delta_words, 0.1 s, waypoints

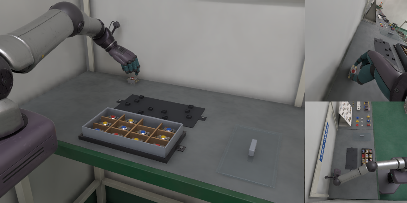R -88 451 1235, 17 94 29, 86 0 -50, 17, tips 15 24 125, 15 69 126, 6 43 74, -10 40 66, -21 39 60. Camera 501, 0 43 90, 100 0 0

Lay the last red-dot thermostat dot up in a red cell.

R right 3 down 21 away 3 ccw 1 open 1t500500500i500499500m500500500r500500500l500500500
